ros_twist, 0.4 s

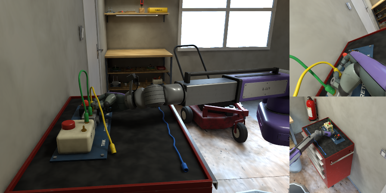R 769 536 69, 70 67 -24, 67 -74 -9, 0, tips 21 37 104, 19 56 103, 7 33 70, -8 28 65, -17 31 56. Camera 334 1229 363, 30 -90 -31, -95 -32 -1

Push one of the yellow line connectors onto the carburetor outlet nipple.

twist: {linear: {x: 0.000, y: 0.001, z: -0.009}, angular: {x: 0.00, y: 0.00, z: 0.00}}
gripper: {position: 0.000}
thumb: {thumb_x: 0.000, thumb_y: 0.000, thumb_z: 0.000}
index: {index_x: 0.000, index_y: 0.000, index_z: 0.000}
middle: {middle_x: 0.000, middle_y: 0.000, middle_z: 0.000}
ring: {ring_x: 0.000, ring_y: 0.000, ring_z: 0.000}
little: {little_x: 0.000, little_y: 0.000, little_z: 0.000}
